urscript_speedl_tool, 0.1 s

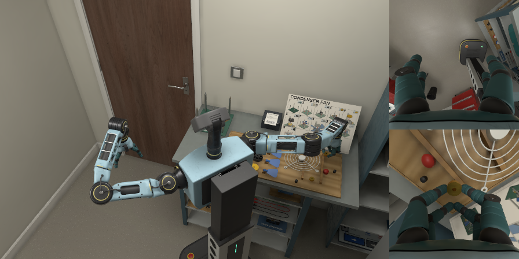R 734 1365 1225, 1 100 -1, -48 1 88, 20, tips 19 -18 131, 19 19 131, -19 6 127, -19 -8 127. L -373 1142 1019, 0 100 0, 86 0 51, 112, tips 19 66 131, 19 -66 131, -19 -66 131, -19 66 131. Base. Camera 1457, -2 69 73, 100 4 0

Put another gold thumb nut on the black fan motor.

speedl(in_tool([0.091, 0.186, -0.120, -0.03, 0.01, -0.83]), a=5) # right
rq_move(244) # right
set_thumb([0.000, 0.000, 0.000]) # right
set_index([0.000, 0.000, 0.000]) # right
set_middle([0.000, 0.000, 0.000]) # right
set_ring([0.000, 0.000, 0.000]) # right
speedl(in_tool([0.002, -0.005, 0.002, 0.00, 0.00, 0.00]), a=5) # left
rq_move(0) # left
set_thumb([0.000, 0.000, 0.000]) # left
set_index([0.000, 0.000, 0.000]) # left
set_middle([0.000, 0.000, 0.000]) # left
set_ring([0.000, 0.000, 0.000]) # left
set_base([0.000, 0.000, 0.00])
